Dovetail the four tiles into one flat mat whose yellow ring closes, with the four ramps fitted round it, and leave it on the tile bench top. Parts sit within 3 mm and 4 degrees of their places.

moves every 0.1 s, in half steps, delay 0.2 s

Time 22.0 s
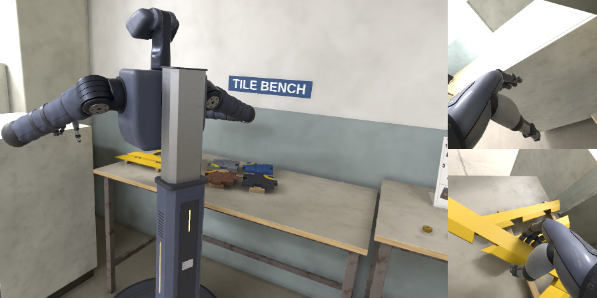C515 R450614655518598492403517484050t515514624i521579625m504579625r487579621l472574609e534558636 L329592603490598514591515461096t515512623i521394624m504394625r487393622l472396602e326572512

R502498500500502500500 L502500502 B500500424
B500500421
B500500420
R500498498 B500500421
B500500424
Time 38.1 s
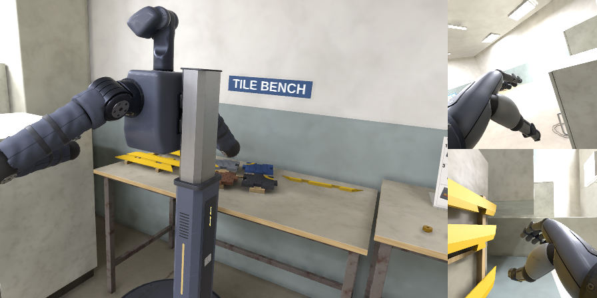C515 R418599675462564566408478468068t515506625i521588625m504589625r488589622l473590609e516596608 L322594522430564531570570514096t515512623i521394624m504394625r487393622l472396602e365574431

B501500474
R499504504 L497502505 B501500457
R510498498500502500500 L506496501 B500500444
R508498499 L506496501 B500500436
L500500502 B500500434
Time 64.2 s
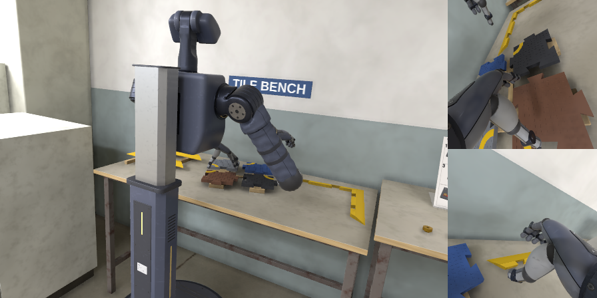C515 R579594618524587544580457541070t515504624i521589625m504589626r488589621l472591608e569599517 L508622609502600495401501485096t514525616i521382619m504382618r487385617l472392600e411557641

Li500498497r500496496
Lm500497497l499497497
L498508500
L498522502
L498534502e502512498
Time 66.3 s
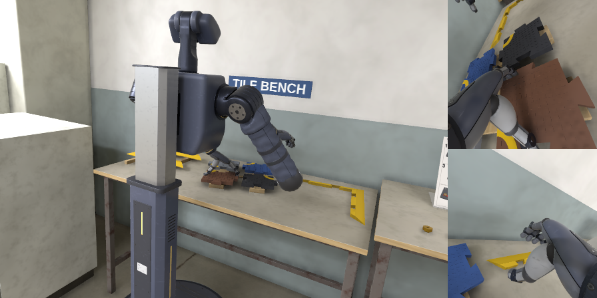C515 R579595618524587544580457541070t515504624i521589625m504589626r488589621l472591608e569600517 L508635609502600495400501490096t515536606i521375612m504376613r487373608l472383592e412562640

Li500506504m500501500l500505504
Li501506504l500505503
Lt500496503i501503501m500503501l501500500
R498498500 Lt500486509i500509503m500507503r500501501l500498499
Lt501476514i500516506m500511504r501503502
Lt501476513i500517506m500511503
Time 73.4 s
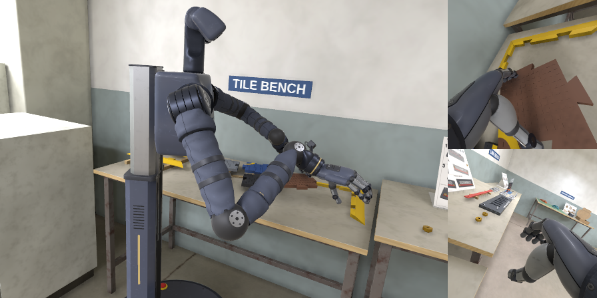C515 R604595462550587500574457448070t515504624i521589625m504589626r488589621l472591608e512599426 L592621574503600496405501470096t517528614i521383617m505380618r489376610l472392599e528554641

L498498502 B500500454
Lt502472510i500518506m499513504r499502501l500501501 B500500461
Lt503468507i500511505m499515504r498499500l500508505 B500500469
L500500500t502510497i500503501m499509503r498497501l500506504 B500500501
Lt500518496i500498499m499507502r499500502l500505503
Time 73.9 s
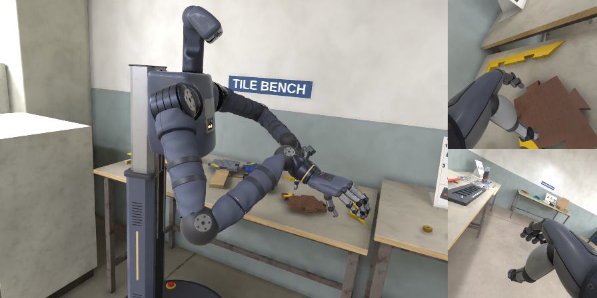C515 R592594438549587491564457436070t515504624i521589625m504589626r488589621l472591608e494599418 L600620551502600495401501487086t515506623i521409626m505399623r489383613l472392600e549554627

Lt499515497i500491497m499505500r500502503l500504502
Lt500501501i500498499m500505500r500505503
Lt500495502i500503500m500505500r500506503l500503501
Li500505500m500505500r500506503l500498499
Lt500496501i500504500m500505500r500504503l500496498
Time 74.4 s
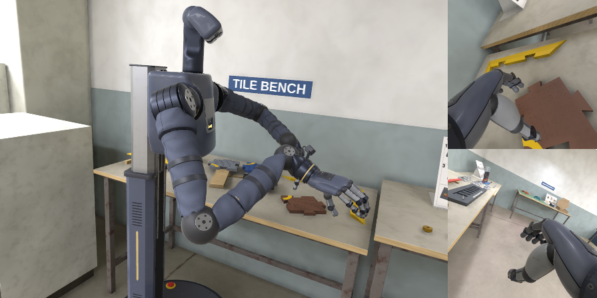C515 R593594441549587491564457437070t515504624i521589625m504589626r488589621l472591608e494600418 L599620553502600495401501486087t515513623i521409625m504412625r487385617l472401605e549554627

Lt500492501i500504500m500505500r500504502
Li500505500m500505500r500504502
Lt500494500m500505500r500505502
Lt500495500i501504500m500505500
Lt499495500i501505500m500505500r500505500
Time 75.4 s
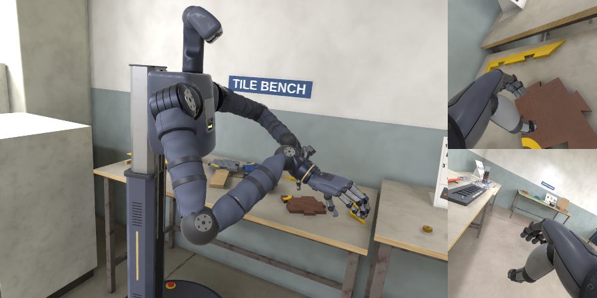C515 R593594440549587491564457437070t515504624i521589625m504589626r488589621l472591608e494600418 L599620553502600495401501486055t515496624i521424626m504428625r488400622l472398603e549554627

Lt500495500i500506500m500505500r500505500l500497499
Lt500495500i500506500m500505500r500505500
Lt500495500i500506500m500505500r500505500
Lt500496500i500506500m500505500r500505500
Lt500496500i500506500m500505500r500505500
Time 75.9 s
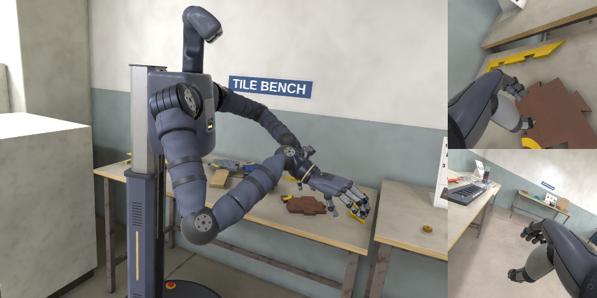C515 R593594440549587491564457437070t515504624i521589625m504589626r488589621l472591608e494600418 L599620553502600495401501486039t515488624i521433626m504436625r488408622l472394601e549554627

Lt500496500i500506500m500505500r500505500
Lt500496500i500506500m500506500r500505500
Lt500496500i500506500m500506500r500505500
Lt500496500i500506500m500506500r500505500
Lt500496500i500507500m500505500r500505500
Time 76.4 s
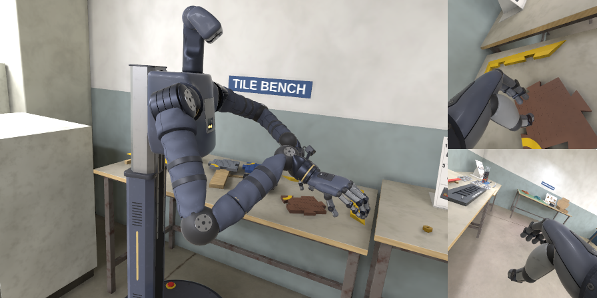C515 R593594440549587491564457437070t515504624i521589625m504589626r488589621l472591608e494600418 L599620553502600495401501486024t515482624i521442626m504444626r488416622l472395602e549554627

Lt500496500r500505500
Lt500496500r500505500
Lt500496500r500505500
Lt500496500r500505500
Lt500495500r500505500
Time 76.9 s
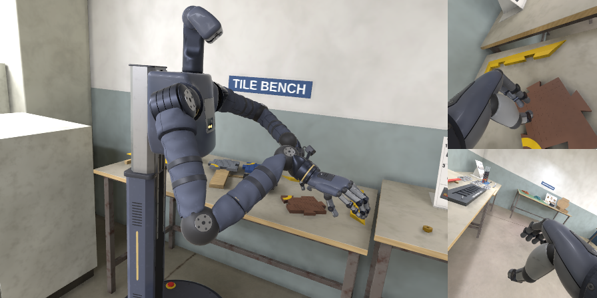C515 R593594440549587491564457437070t515504624i521589625m504589626r488589621l472591608e494600418 L599620553502600495401501486012t515476624i521450626m504450626r488424622l472395601e549554627

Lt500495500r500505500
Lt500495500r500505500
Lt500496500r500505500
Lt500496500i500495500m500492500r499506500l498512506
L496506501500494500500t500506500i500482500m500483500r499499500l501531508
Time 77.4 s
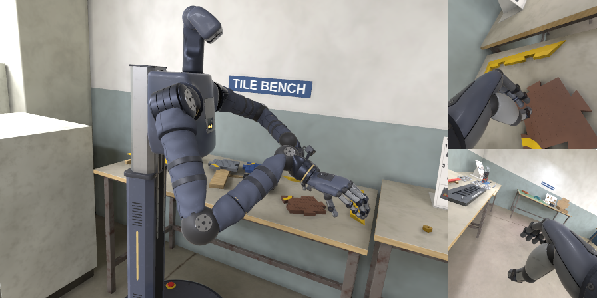C515 R593594440549587491564457437070t515504624i521589625m504589626r488589621l472591608e494600418 L599620553502600495401501486004t515469624i521450626m504450626r488432622l472394601e549554627

L494514501500486500500t500515500i500475500m500478501r500490500l500520506
L490522502500480500500t500523500i500476500m500473500r500483500l501504501
L486528504500476500500t500526500i500472500m500474500r500477500l500486497
L486524502500478500500t500527500i500472500m500472499r500478501l500482495
L488518502500484500500t500525497i500476497m500475498r500472498l500483493
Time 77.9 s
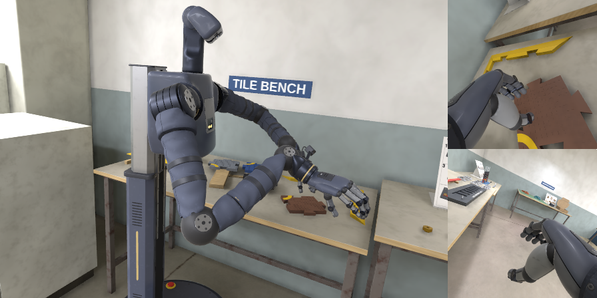C515 R593594440549587491564457437070t515504624i521589625m504589626r488589621l472591608e494600418 L598624553502600495403501475048t515486625i521423626m504421626r487422622l472415610e550556626

L494510501500492500500t500522493i500475490m500474492r500473493l500478487
Lt501522489i500474485m500474486r500472485l499480485
Lt501523485i500479486m500482488l498483485
Lt497515488i500488489m500489491
Lt499507493i500495494m500493494r500493494
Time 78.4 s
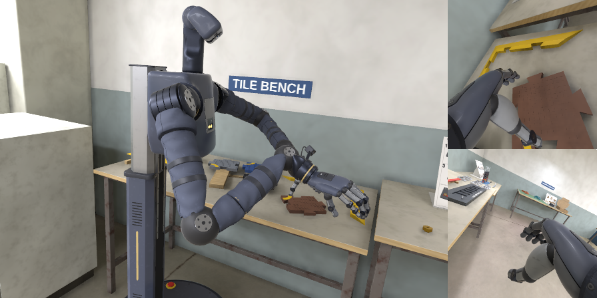C515 R593594440549587491564457437070t515504624i521589625m504589626r488589621l472591608e494600418 L596627553503600495406501466096t516525617i521379615m504379616r487379612l472384593e550560623

Lt500502497l499497496
hold
hold
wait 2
L500516500502498500500
L498532500
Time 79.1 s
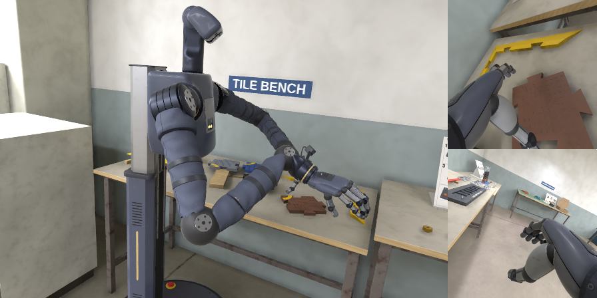C515 R593594440549587491564457437070t515504624i521589625m504589626r488589621l472591608e494600418 L596627553503600495406501466096t515536607i521371607m504369608r487369604l470377586e550560623

L498540500
L498538502
L498532502
L500526500e501506496
L500520500e503502495
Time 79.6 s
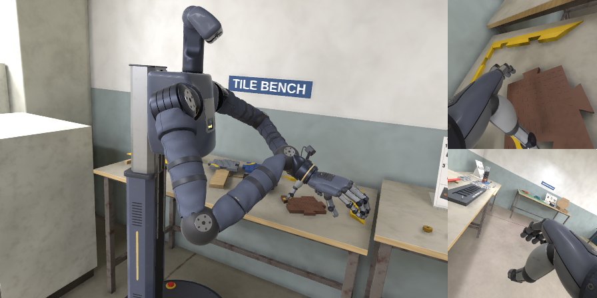C515 R593594440549587491564457437070t515504624i521589625m504589626r488589621l472591608e494600418 L596635554503600496406501465096t515536607i521371607m504369608r487369604l470377586e550564622

L500514500
hold
L500502500
hold
hold
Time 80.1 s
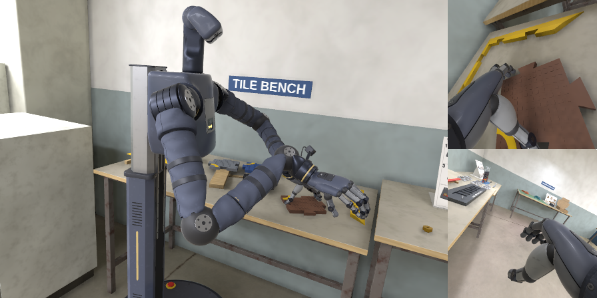C515 R593594440549587491564457437070t515504624i521589625m504589626r488589621l472591608e494600418 L596640554503600496406501465096t515536607i521371607m504369608r487369604l470377586e550565621

Lt500496504i500504504m500504504r500504504l502505505
L500498498498502498500t500495505m500505505r500505505l502505506
L501498496498508498500t500498502i500504504m500505504r500502502l501505505
L501500494500512500500t500501498i500505504m500506504r501499499l500505505
L501502496i500505504m500505504
Li500506504m500505504l500504504
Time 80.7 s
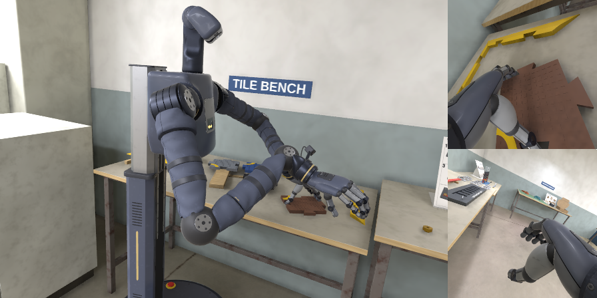C515 R593594440549587491564457437070t515504624i521589625m504589626r488589621l472591608e494600418 L596639553503600495405502469096t516534609i521375611m504375613r487371607l472383593e550565621

Li500506504m501500500l500505504
L498500498i501505504m500499499l500505503
Li501500500m500501500r500501500l500502501
Lt500491506i500506502m500506502r500502501l500496497
Lt500481512i500513505m500510504r500503502
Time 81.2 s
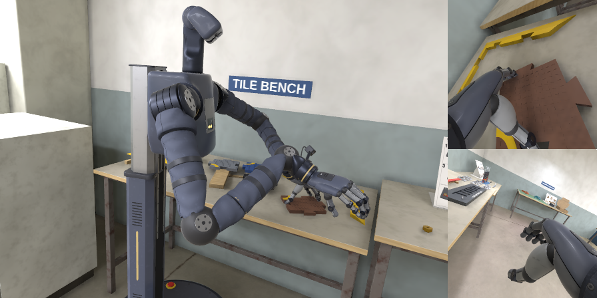C515 R593594440549587491564457437070t515504624i521589625m504589626r488589621l472591608e494600418 L596639553503600495405502470096t515536607i521380616m504377615r488370605l472393600e550564621

Lt501473514i500518506m500512503r500504502
Lt501478512i500516506r500503502
Lt501478511i500518506m500513504l500501501
hold
Li500519507r500503502
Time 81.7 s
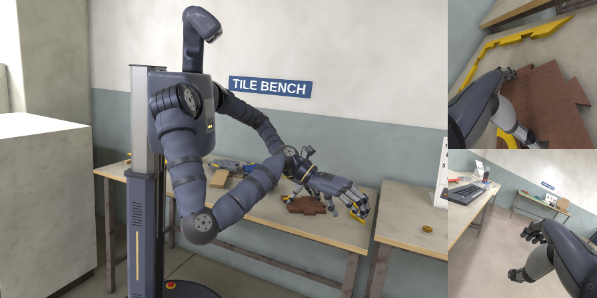C515 R593594440549587491564457437070t515504624i521589625m504589626r488589621l472591608e494600418 L596639553502600495404501470096t515530612i520382616m504378615r488373607l472388596e550564621

Lt500479509i500520507m500514504
L500498500
L500494500t500479509i500521507m500515504r500504502
L500492500
L502488500
L502484500t498480508i500521507r500503502
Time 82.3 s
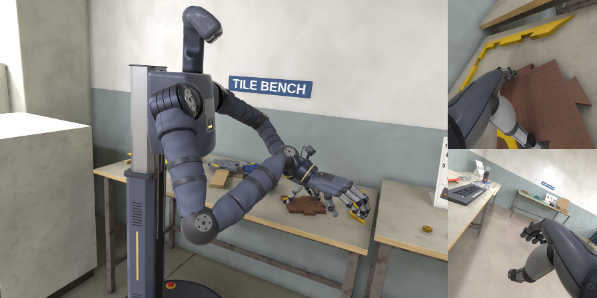C515 R593594440549587491564457437070t515504624i521589625m504589626r488589621l472591608e494600418 L596639553503600495404501471096t516529613i521382616m504379616r488374608l472389598e550564621

L500478500
L500472500
L500460500t497482508m500515504r500504503
L505446503500498500500
L512440510500492500500
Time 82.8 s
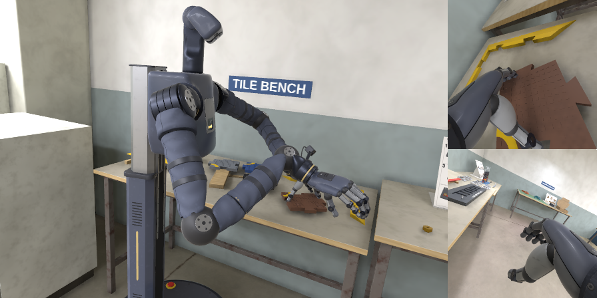C515 R593594440549587491564457437070t515504624i521589625m504589626r488589621l472591608e494600418 L596635553503600495405502470096t517528614i521382616m504379616r488374608l472389598e550563622

L526454526500480500500t497483507i500522507r500506503e505476505
L540472538500470498500e508480501
L550484547500464498500
L552488547500462498500t497484507m501515504
L552490547500462498500
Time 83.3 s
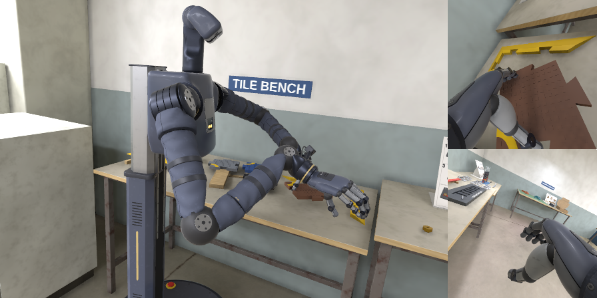C515 R593594440549587491564457437070t515504624i521589625m504589626r488589621l472591608e494599418 L601623558504600496409502458096t516529613i521383617m504379616r488375609l472389598e551557624

L550492547500462498500t496485506i500522507
L550494549502462498500
L552494549502462498500
L552496547502462498500
L550500547502462498500i500524507m500517504
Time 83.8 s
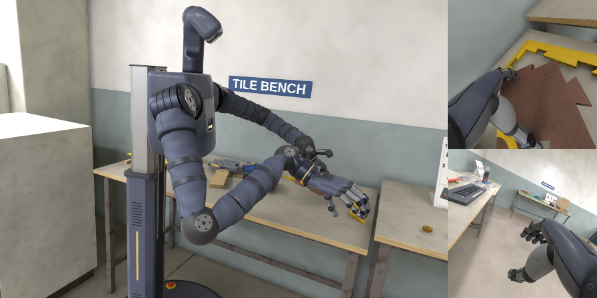C515 R593594440549587491564457437070t515504624i521589625m504589626r488589621l472591608e494600418 L616622571507600498430504429096t516528614i521382617m504379617r488375609l472389598e553558621

L549502545502462498500e522500470
L550504547502462498500e523500466
L552504547502464498500e524502462
L549508545502464498500
L542516538502470498500
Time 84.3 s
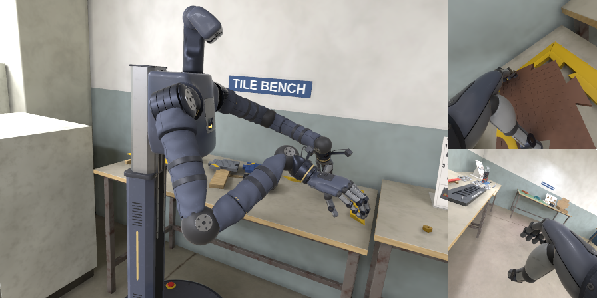C515 R593594440549587491564457437070t515504624i521589625m504589626r488589621l472591608e494599418 L630623583508600502459505409096t516528614i521382617m504379617r488375609l472389598e559558614

L531528530502476498500i500525507r500507504
L517532518502486498500
L505528505
L500516500
L498504500500500500500
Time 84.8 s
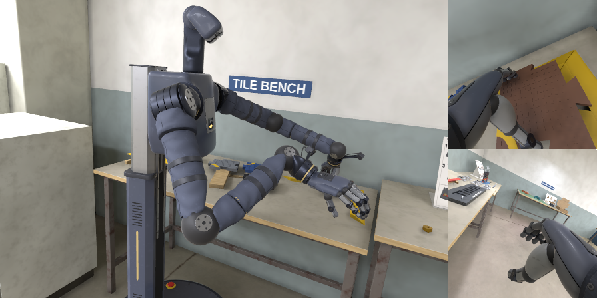C515 R594594440549587491564457437070t515504624i521589625m504589626r488589621l472591608e494599418 L640629592507600505484506402096t516528614i521382617m504379617r488375609l472389598e563562602

hold
L500496498t497486506i500526508m501518505r500508504
L500498498500500498500
L498504500503502493500
L494512503507504491500
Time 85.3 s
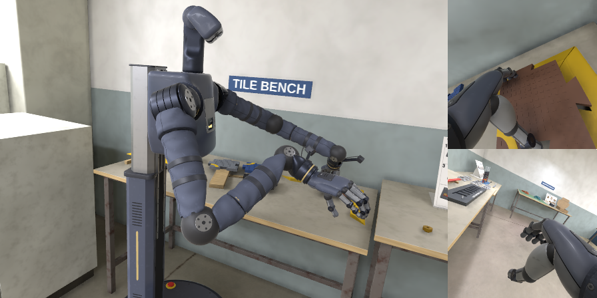C515 R593594440549587491564457437070t515504624i521589625m504589626r488589621l472591608e494599418 L640631593507600505484507402096t516528614i521383617m504379617r488375609l472389598e563563601

L494514503
L498512500
L500508498
L499504496
L499500496
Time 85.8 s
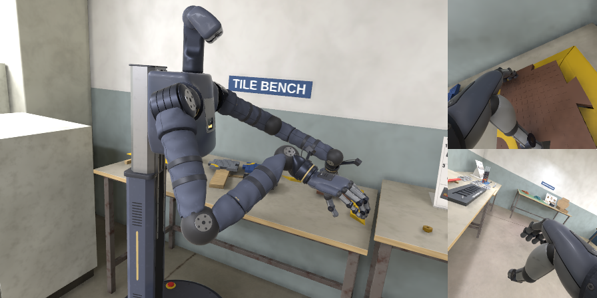C515 R593594440549587491564457437070t515504624i521589625m504589626r488589621l472591608e494599418 L640635593511599508482510402096t517529613i521383617m505380617r488375609l472389598e562565602

hold
L498500498
L500502498
hold
L499498496500498500500
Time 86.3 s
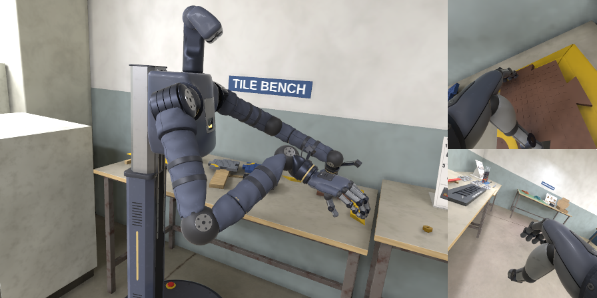C515 R593594440549587491564457437070t515504624i521589625m504589626r488589621l472591608e494599418 L639636593511599508483510402096t517529613i521383617m505380617r488376609l472389598e562565601

L499498496
hold
L502494498500498502500
L500494498501498504500
L500494498499500504500
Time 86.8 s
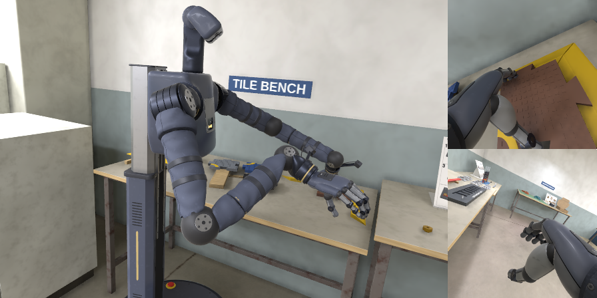C515 R593594440549587491564457437070t515504624i521589625m504589626r488589621l472591608e494599418 L639636592511599508483510402096t517529613i521383617m505380617r488376610l472389598e563566600

L500496500497500505500
L500496500495500505500
L500496500494500503500t496485506i500527507m501517504r500507504
L502498500496498503500
L502498500496498503500
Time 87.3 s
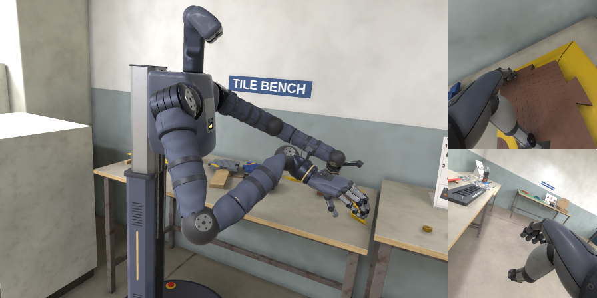C515 R593594440549587491564457437070t515504624i521589625m504589626r488589621l472591608e494599418 L640636592507600506483507402096t517529613i521383617m505380617r488376610l472389598e563565599

L500498500496500501500
L500500500
L500502500496500501500
hold
hold
